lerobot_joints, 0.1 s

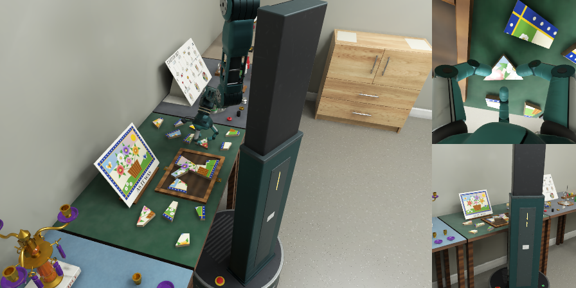R joints 24 2 69 28 -99 45, 312 -49 27, 0 0 -100, 31 -95 0, 47, tips 0 -32 137, 27 16 136, -28 16 137. Torso joints 834. Base. Camera -591 751 952, 56 -55 -62, -69 -72 2
{"j1.pos": 24.5, "j2.pos": 1.5, "j3.pos": 69.0, "j4.pos": 28.4, "j5.pos": -98.9, "j6.pos": 44.5, "grip.pos": 32, "thumb_x.pos": 0.0, "thumb_y.pos": -31.8, "thumb_z.pos": 136.7, "index_x.pos": 27.4, "index_y.pos": 15.8, "index_z.pos": 136.4, "middle_x.pos": -27.8, "middle_y.pos": 16.0, "middle_z.pos": 136.9, "t1.pos": 834.4, "forward.pos": 0.0, "left.pos": 0.0, "turn_left.pos": 0.0}

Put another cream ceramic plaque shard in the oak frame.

{"j1.pos": 24.5, "j2.pos": 1.5, "j3.pos": 68.4, "j4.pos": 28.3, "j5.pos": -98.4, "j6.pos": 44.1, "grip.pos": 32, "thumb_x.pos": 0.0, "thumb_y.pos": -32.0, "thumb_z.pos": 136.8, "index_x.pos": 27.7, "index_y.pos": 15.7, "index_z.pos": 137.1, "middle_x.pos": -27.8, "middle_y.pos": 16.3, "middle_z.pos": 136.8, "t1.pos": 834.4, "forward.pos": 0.0, "left.pos": 0.0, "turn_left.pos": 0.0}
